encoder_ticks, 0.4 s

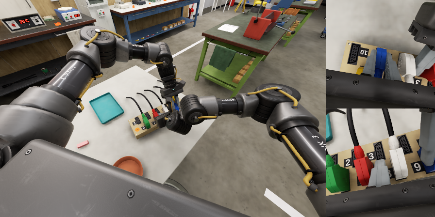R joints 81 -1 -103 109 -50 -53 -44, 460 142 57, 52 53 -67, 71 -70 -1, 0. L joints 96 17 -112 79 -58 39 -154, 524 74 78, -35 -40 -85, -75 67 0, 19. Torso joints 683. Base. Head 17 52. Camera 118 21 573, 59 18 -78, 30 -95 0
2969,2037,881,3292,1484,1446,1553,0,3137,2240,779,2942,1391,2491,298,19,683,0,0,2048,2245,2636

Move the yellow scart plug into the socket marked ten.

2957,2032,869,3264,1491,1471,1535,0,3150,2242,781,2941,1383,2504,298,34,682,0,0,2048,2243,2636
